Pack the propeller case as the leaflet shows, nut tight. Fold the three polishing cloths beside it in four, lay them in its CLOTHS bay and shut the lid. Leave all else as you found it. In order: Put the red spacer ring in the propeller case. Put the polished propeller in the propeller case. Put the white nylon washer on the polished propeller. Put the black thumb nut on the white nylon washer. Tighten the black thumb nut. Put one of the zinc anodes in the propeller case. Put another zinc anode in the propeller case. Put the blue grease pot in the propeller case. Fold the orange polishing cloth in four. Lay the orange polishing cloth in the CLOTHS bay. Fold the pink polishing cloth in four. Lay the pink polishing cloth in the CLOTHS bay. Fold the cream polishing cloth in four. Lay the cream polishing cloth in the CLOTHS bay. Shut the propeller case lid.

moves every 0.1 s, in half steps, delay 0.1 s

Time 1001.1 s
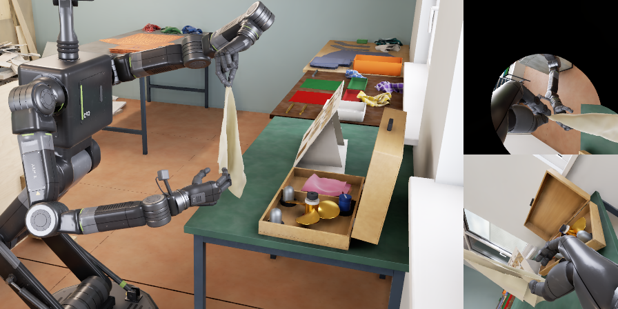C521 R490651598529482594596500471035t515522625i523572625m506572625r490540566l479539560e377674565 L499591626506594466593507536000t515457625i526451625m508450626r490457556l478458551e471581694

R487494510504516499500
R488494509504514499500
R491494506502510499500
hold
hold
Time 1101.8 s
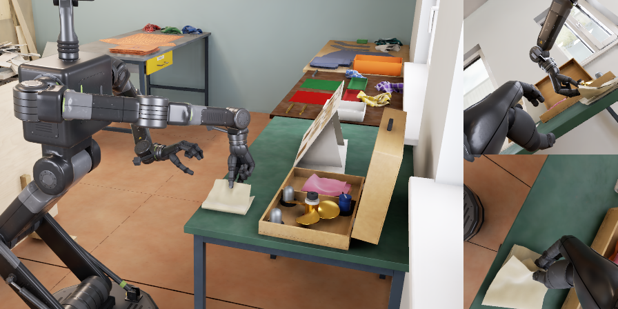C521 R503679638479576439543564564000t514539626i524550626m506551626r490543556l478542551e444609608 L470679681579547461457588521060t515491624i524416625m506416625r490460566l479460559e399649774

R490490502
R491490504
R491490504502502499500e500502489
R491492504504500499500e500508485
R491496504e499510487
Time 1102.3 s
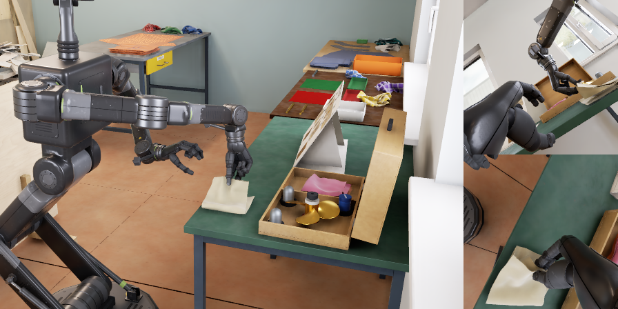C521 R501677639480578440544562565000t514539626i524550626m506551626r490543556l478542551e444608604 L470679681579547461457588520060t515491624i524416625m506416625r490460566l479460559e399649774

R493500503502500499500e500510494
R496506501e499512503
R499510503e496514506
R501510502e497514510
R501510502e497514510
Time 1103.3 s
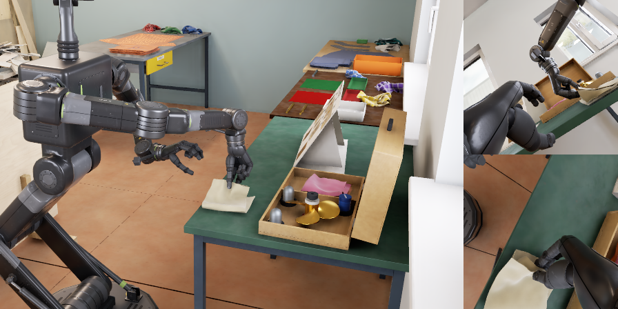C521 R502681640480578441544561566000t514539626i524550626m506551626r490543556l478542551e443614604 L470679681579547461457588521060t515491624i524416625m506416625r490460566l479460559e399649774

R507506497
R507508497
R507506497
R509506496
R509504496
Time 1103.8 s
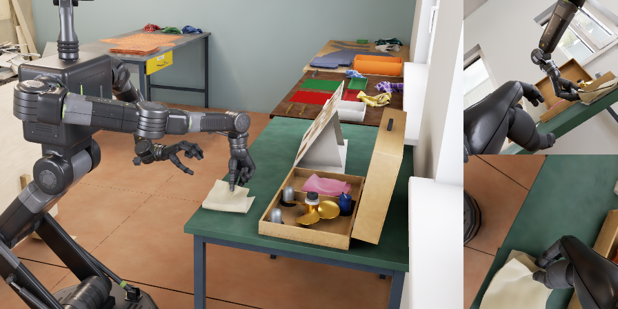C521 R504683640480578441544561566000t514539626i524550626m506551626r490543556l478542551e443616608 L470679681579547461457588521060t515491624i524416625m506416625r490460566l479460559e399649774

R507504497
R505502496
R503500497
hold
hold
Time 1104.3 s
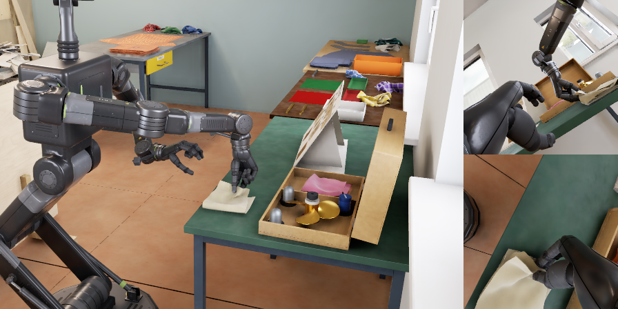C521 R506684639480578441544561566000t514539626i524550626m506551626r490543556l478542551e442616612 L470679681579547461457588521060t515491624i524416625m506416625r490460566l479460559e399649774

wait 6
Rt502516494i498493497m500494496r500500501l500500501
Rt502505497i500502499m500502498r500500503l501499504
Rt501495499i500510500m500509499r500499506l501498507
Rt501492499i500512500m500510500r500498506l501498507
Rt501491500i499511500m500509500r500499504
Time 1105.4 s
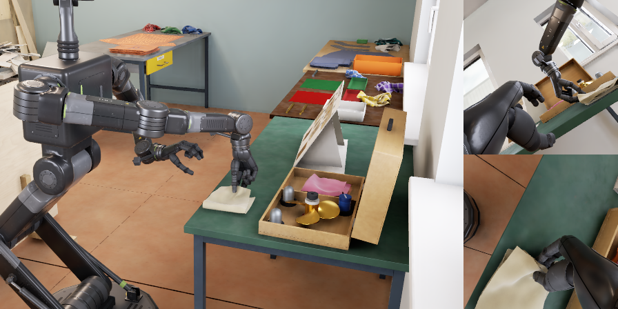C521 R506684639480578441544561566002t515538624i524555625m506556625r490542560l479540556e442616612 L470679681579547461457588521060t515491624i524416625m506416625r490460566l479460559e399649774

Rt500495500i500505500m500504500r500500502
Ri500501500r500500502
Rr500500502
hold
Rr500499501
Rr500499501
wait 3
R499496503502500499500
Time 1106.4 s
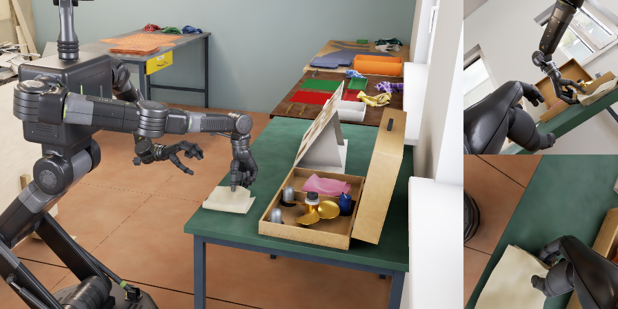C521 R506684639480578441544561566016t515531624i524562625m506562625r490540565l479539559e442616612 L470679681579547461457588521060t515491624i524416625m506416625r490460566l479460559e399649774

R500494506504500499500
R502494510504498500500
R502494510504498500500
R500496511
R501494508504500499500
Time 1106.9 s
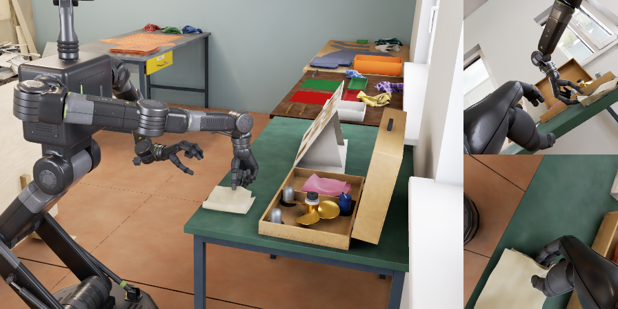C521 R507683642481580443544559568016t515531624i524562625m506562625r490540566l479539559e442616614 L470679681579547461457588520060t515491624i524416625m506416625r490460566l479460559e399649774

R502494510504500499500
R503492507506498498500
R501490508506498498500
R502490506506498500500
R502490506506498500500
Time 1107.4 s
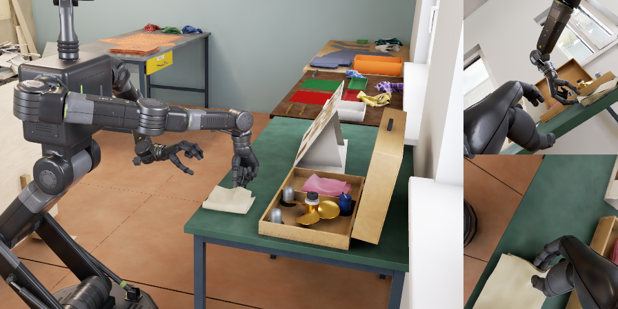C521 R507682644482582446544556571016t515531624i524562625m506562625r490540566l479539559e442615614 L470679681579547461457588521060t515491624i524416625m506416625r490460566l479460559e399649774

R501488504506496500500
R503486501506496500500
R503486501508496499500
R502486499508498499500
R501486497508498499500
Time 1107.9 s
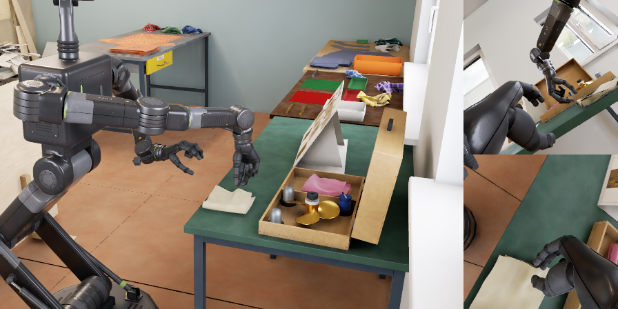C521 R509679646484586451542551575016t515531624i524562625m506562625r490540566l479539559e442614613 L470679681579547461457588521060t515491624i524416625m506416625r490460566l479460559e399649774

R501486497508496499500
R500486500508496499500
R500486496508496499500
R502486495508496499500
R504486494508498499500
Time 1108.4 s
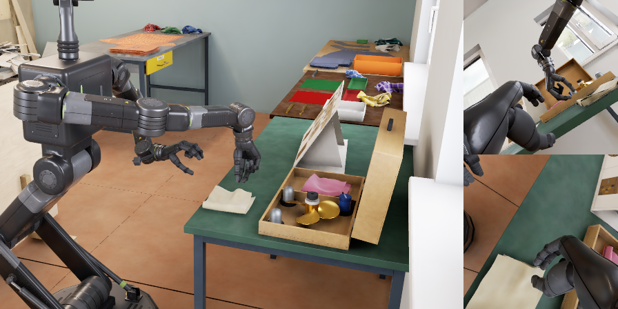C521 R509676646486589456540546580016t515531624i524562625m506562625r490540566l479539559e443613608 L470679681579547461457588520060t515491624i524416625m506416625r490460566l479460559e399649774

R504486494508498499500
R502488495506498500500
R503488492506496500500
R503488490506498500500
R505488490506498500500
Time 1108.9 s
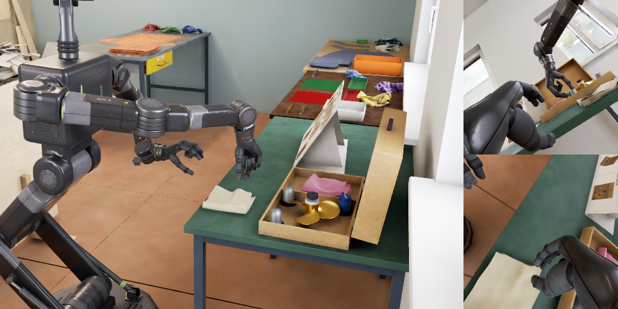C521 R511674645488591461538540583016t515531624i524562625m506562625r490540566l479539559e443613604 L470679681579547461457588520060t515491624i524416625m506416625r490460566l479460559e399649774

R503488492506498498500
R503488490506498498500
R503488490506498500500
R503490490506498500500
R503490490506498498500
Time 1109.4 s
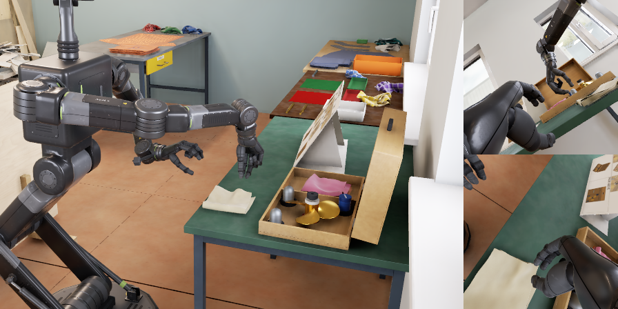C521 R512671643489593466537536586016t515531624i524562625m506562625r490540566l479539559e443612601 L470679681579547461457588521060t515491624i524416625m506416625r490460566l479460559e399649774

R505490490506498498500
R505490490506498500500
R505490490506498500500
R503488490506498500500
R503488490506498498500
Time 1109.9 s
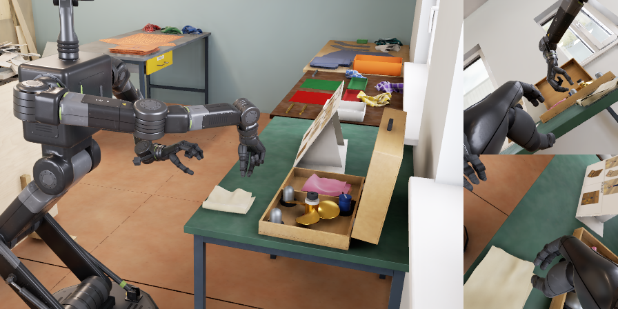C521 R513669641490595470536531588016t515531624i524562625m506562625r490540566l479539559e444612598 L470679681579547461457588521060t515491624i524416625m506416625r490460566l479460559e399649774

R503490490506498498500
R505492490506500500500
R505490490506500500500
R503490492506498500500
R503490492506498498500e501490491
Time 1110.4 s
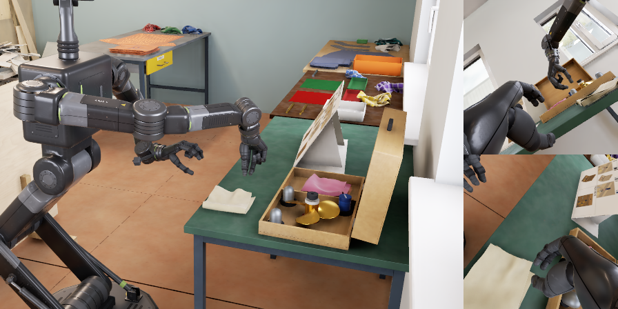C521 R515667639492597475535526590016t515531624i524562625m506562625r490540566l479539559e443612596 L470679681579547461457588521060t515491624i524416625m506416625r490460566l479460559e399649774

R502492493
R500494494502500499500
hold
hold
Rt500499500i500502500m500501500
R500500496502500499500t500493500i500507500m500507500
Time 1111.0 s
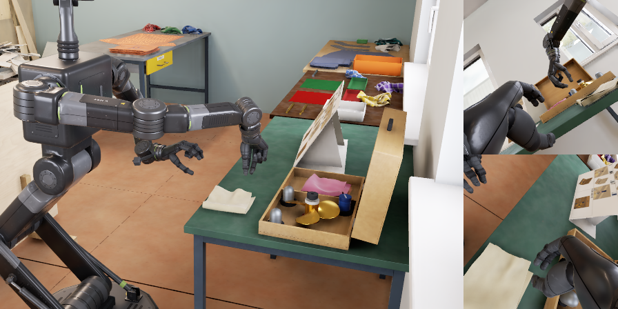C521 R515666638492597477535524591016t515531624i524562625m506562625r490540566l479539559e443610594 L470679681579547461457588521060t515491624i524416625m506416625r490460566l479460559e399649774

R501500491503500497500t500487500i500513500m500513500
R502500488502500495500t500483500i500516500m500517500
R502500488502498495500t500484500i500516500m500516500
R504502488502498495500t500489500
R504502488502500495500
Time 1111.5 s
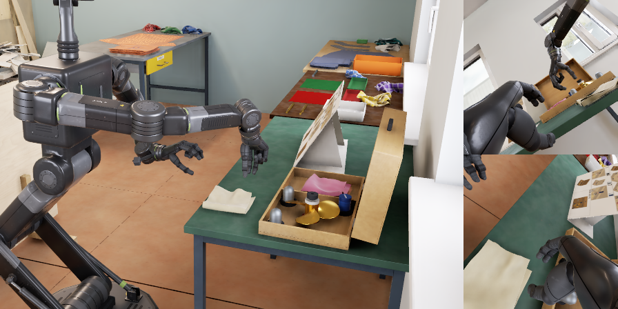C521 R516667636495598479535521591053t515513624i524581625m506582625r490540566l479539559e443611591 L470679681579547461457588521060t515491624i524416625m506416625r490460566l479460559e399649774

R504502488502500495500
R503502486502500495500
R503502486502500495500
R502502488502498495500
R502500488502498495500
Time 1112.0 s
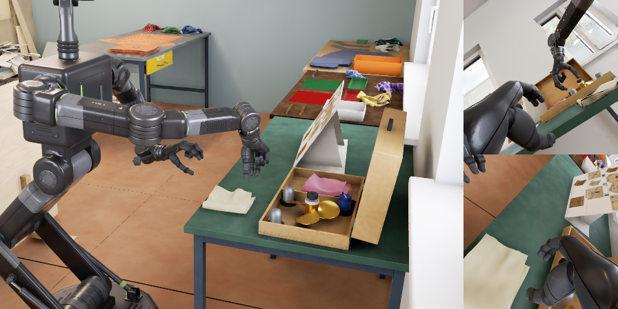C521 R518668634500598481535518592060t515509624i524584625m506584625r490540566l479539559e442612587 L470679681579547461457588521060t515491624i524416625m506416625r490460566l479460559e399649774

R503500486502500495500
R503500486502500495500
R501502487504500494500
R502502488
R502502488502498495500
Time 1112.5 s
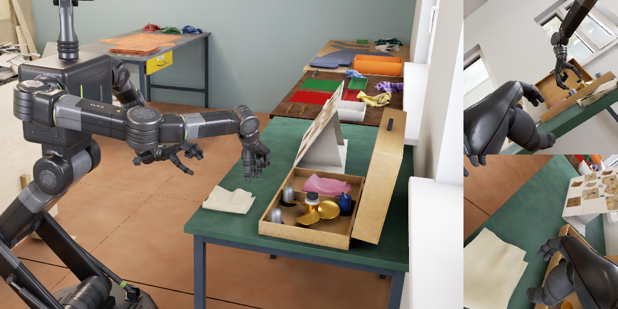C521 R519668631505598483536514592060t515509624i524584625m506584625r490540566l479539559e441614583 L470679681579547461457588521060t515491624i524416625m506416625r490460566l479460559e399649774

R504502488502498495500
R503502486502500495500
R502502488502500495500
R502502488502500495500
R502504488502500495500
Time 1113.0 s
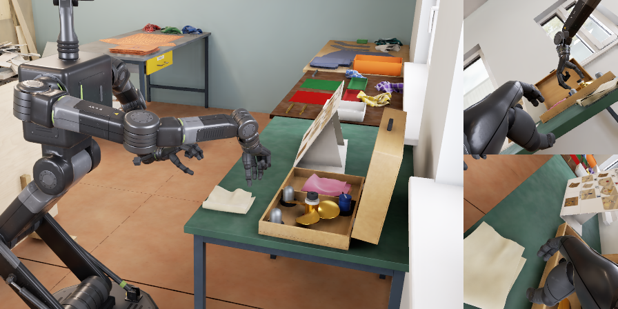C521 R520669628508598484535512593060t515509624i524584625m506584625r490540566l479539559e440615580 L470679681579547461457588521060t515491624i524416625m506416625r490460566l479460559e399649774

R504504488504500494500
R503506490
R503506490502500495500
R501508491502500495500
R500508489502502495500
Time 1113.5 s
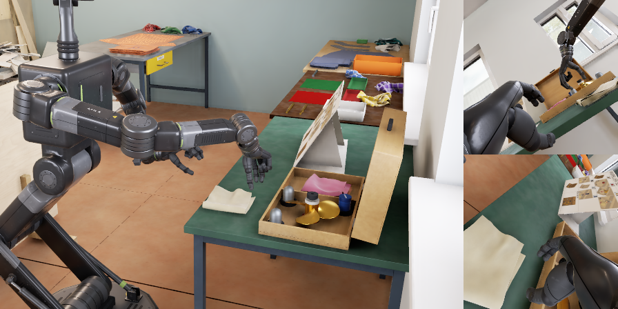C521 R521671626513598487536508593060t515509624i524584625m506584625r490540566l479539559e439617577 L470679681579547461457588521060t515491624i524416625m506416625r490460566l479460559e399648774

R501508491503502497500
R502508493502500495500
R502508493
R499510492500502496500
R501510491502502495500
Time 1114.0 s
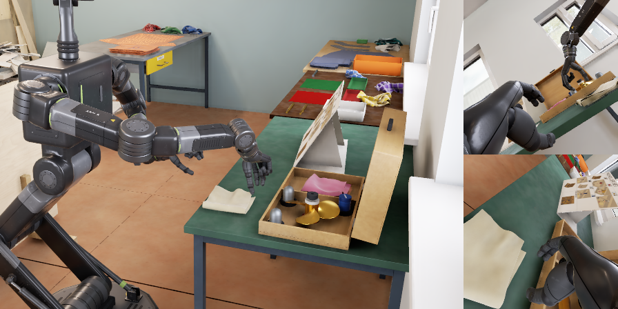C521 R522674624516598488536505593060t515509624i524584625m506584625r490540566l479539559e438619574 L470679681579547461457588521060t515491624i524416625m506416625r490460566l479460559e399648774

R499510492
R500508496503500497500
R500508496
R502510493501502497500
R502510493500502496500
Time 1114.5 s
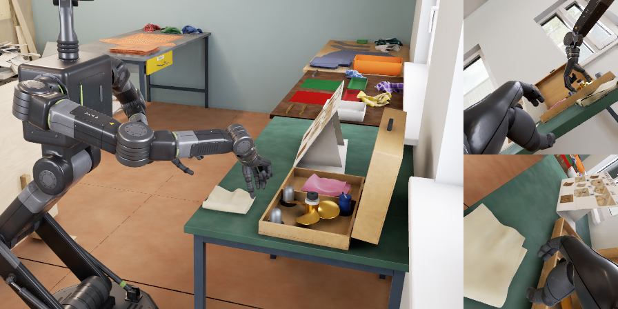C521 R522676623519598490537503593060t515509624i524584625m506584625r490540566l479539559e437621573 L470679681579547461457588521060t515491624i524416625m506416625r490460566l479460559e399648774

R500510494
R499510496501500497500
R499510496501500497500
R499510496
R500510496501500497500
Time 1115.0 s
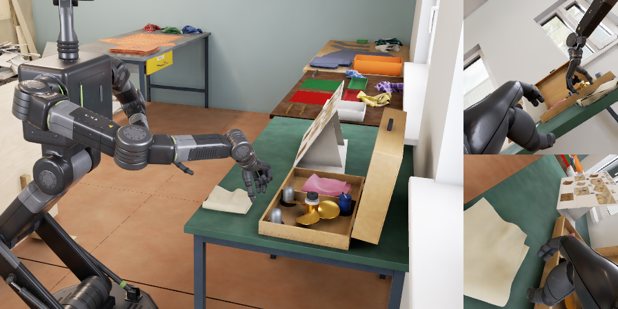C521 R523679622521597490538501592060t515509624i524584625m506584625r490540566l479539559e436623572 L470679681579547461457588521060t515491624i524416625m506416625r490460566l479460559e399648774

R499510496
R499510498
R497510499
R497512499
R497510499
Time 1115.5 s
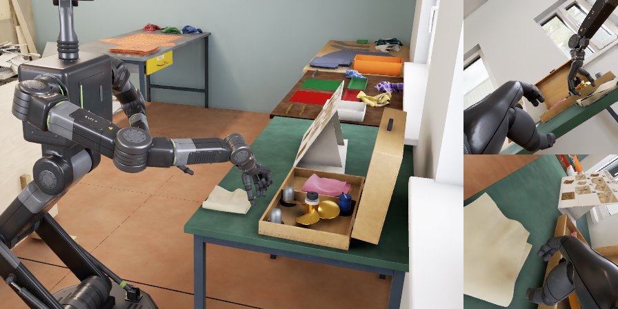C521 R523682622522597491538500592060t515509624i524584625m506584625r490540566l479539559e435625572 L470679681579547461457588521060t515491624i524416625m506416625r490460566l479460559e399648774

R499510498
R500510500
R499512498
R499510498
R497510499
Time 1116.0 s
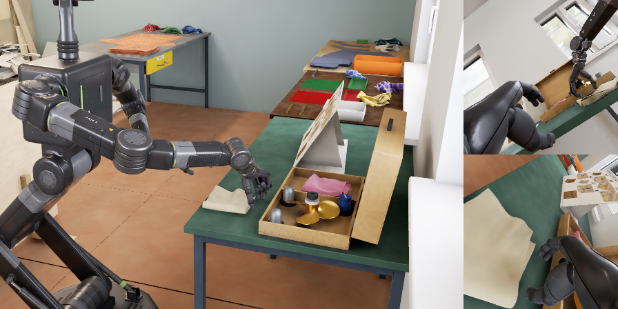C521 R523686622522597490538500592060t515509624i524584625m506584625r490540566l479539559e435627573 L470679681579547461457588521060t515491624i524416625m506416625r490460566l479460559e399648774

R497508499
hold
hold
hold
R496498500
R494498500
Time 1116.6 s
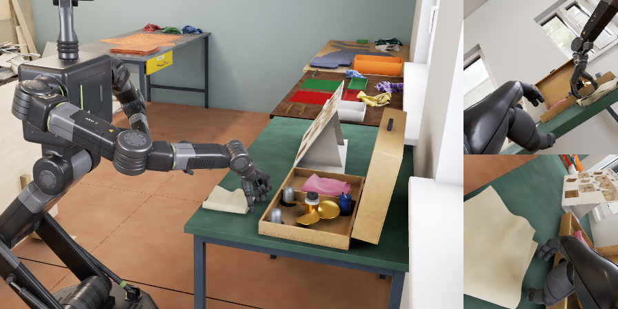C521 R523687622522597491538500592060t515509624i524584625m506584625r490540566l479539559e435628573 L470679681579547461457588521060t515491624i524416625m506416625r490460566l479460559e399648774

R490498502
R487498501
R486498501
R486498503
R486498503
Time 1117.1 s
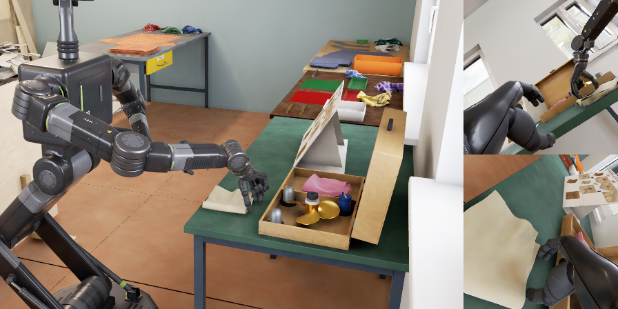C521 R520687623522597490538500592060t515509624i524584625m506584625r490540566l479539559e434628571 L470679681579547461457588521060t515491624i524416625m506416625r490460566l479460559e399648774

R487498501
R487498501
R488498503
R486498503
R486498501
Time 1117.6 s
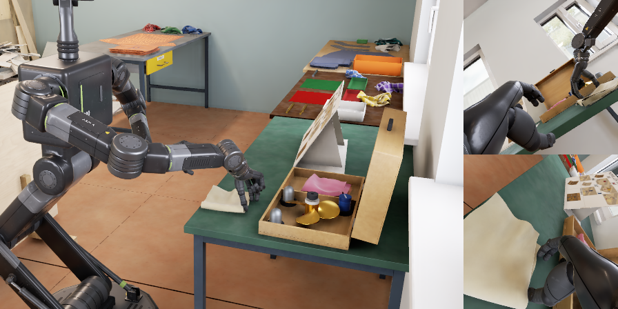C521 R517687623522597490538500592060t515509624i524584625m506584625r490540566l479539559e433628568 L470679681579547461457588521060t515491624i524416625m506416625r490460566l479460559e399648774

R487498501
R488498503502502499500
R486498503
R486500501
R487500501
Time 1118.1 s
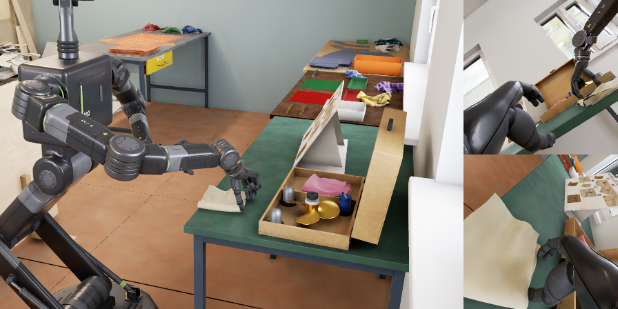C521 R514687624523597491539500592060t515509624i524584625m506584625r490540566l479539559e431628565 L470679681579547461457588520060t515491624i524416625m506416625r490460566l479460559e399648774

R488500503
R488498503
R489498500
R493498498
hold
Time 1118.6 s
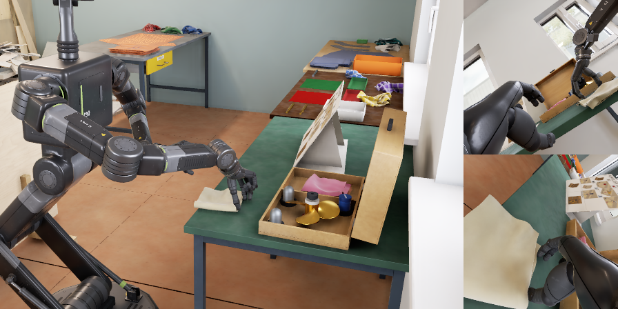C521 R512687625523597491539500592060t515509624i524584625m506584625r490540566l479539559e430628563 L470679681579547461457588521060t515491624i524416625m506416625r490460566l479460559e399648774

hold
hold
hold
hold
hold
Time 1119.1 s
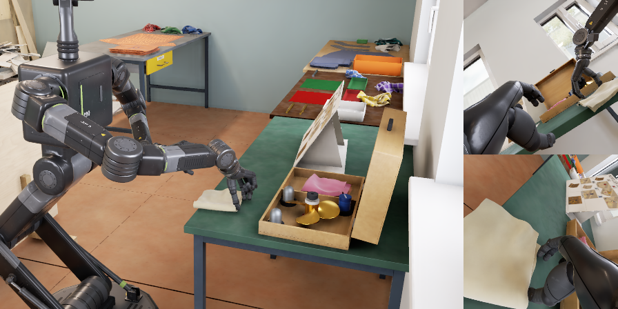C521 R511687625523597491539500592060t515509624i524584625m506584625r490540566l479539559e430628563 L470679681579547461457588521060t515491624i524416625m506416625r490460566l479460559e399648774

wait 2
L499498496
L499500492
L499500487500498500500
L499502486
L497502486
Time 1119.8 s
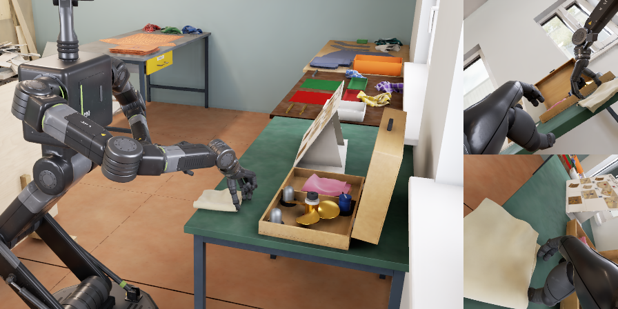C521 R511687625523597491539500592060t515509624i524584625m506584625r490540566l479539559e430628563 L470679680579547462457588520060t515491624i524416625m506416625r490460566l479460559e399650773

L497502486
L499500487
L499500487
L499502486
L499502486500498500500
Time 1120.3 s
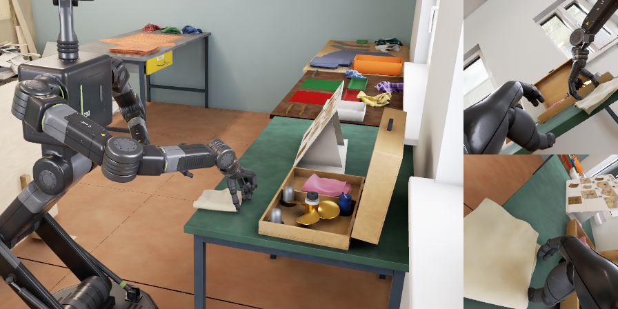C521 R511687625523597491539500592060t515509624i524584625m506584625r490540566l479539559e430628563 L470680677579547462457588520060t515491624i524416625m506416625r490460566l479460559e398653771

L499500486
L497500486
L497502486
L499502487
L499502487
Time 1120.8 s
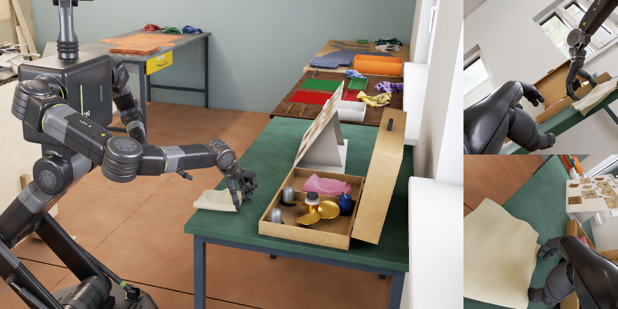C521 R511687625523597491539500592060t515509624i524584625m506584625r490540566l479539559e430628563 L469681674580547463457588520060t515491624i524416625m506416625r490460566l479460559e397656768

L499502486500498500500
L499502486
L499500487
L497500488
L497502486
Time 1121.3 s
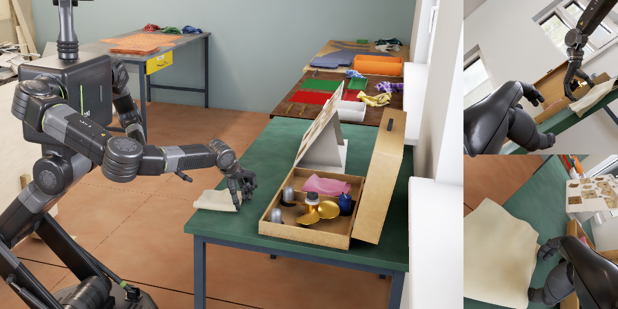C521 R511687625523597491539500592060t515509624i524584625m506584625r490540566l479539559e430628563 L470682671580547463457588519060t515491624i524416625m506416625r490460566l479460559e396659765

L499502486
L499502486
L499500487500498500500
L499502487
L499502487
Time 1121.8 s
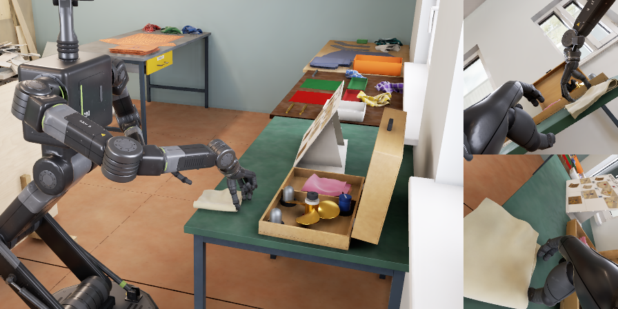C521 R511687625523597491539500592060t515509624i524584625m506584625r490540566l479539559e430628563 L469682667580547464457588519060t515491624i524416625m506416625r490460566l479460559e396662762

L497502488
L497500488
L499500487
L499502486500498500500
L499502486
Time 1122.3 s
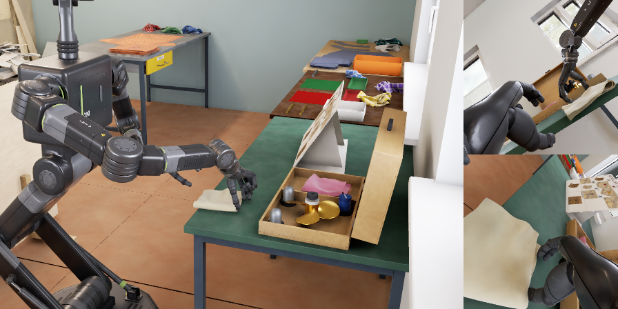C521 R511687625523597491539500592060t515509624i524584625m506584625r490540566l479539559e430628563 L469683665581547464457588519060t515491624i524416625m506416625r490460566l479460559e395664760

L497502486
L497500488
L499502487
L499502487
L499502487502498499500
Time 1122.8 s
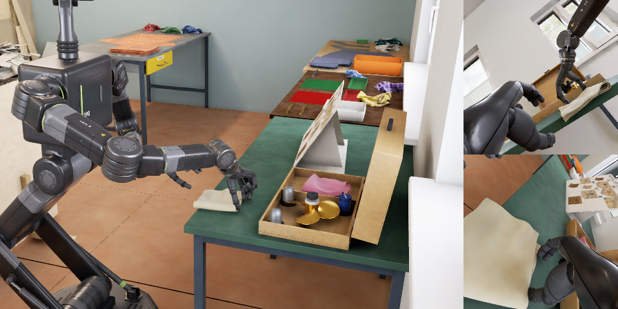C521 R511687625523597491539500592060t515509624i524584625m506584625r490540566l479539559e430628563 L469684661581547465456588518060t515491624i524416625m506416625r490460566l479460559e395667757

L499502486
L499502486
L497500488
L497500488
L499502487
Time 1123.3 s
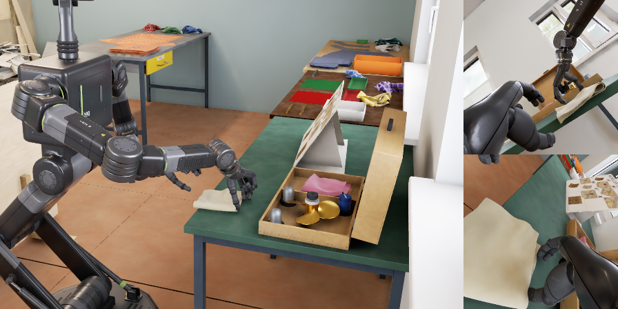C521 R511687625523597491539500592060t515509624i524584625m506584625r490540566l479539559e430628563 L469685658581547466457588519060t515491624i524416625m506416625r490460566l479460559e394669753

L499502487
L499502487499498498500
L499502487
L499502487
L499500487
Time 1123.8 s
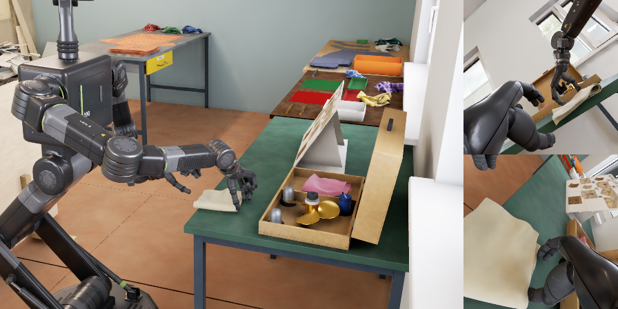C521 R511687625523597491539500592060t515509624i524584625m506584625r490540566l479539559e430628563 L469686655582546466457589518060t515491624i524416625m506416625r490460566l479460559e394671750

L499500486
L499502487
L499502487
L499502487500498500500
L499502487
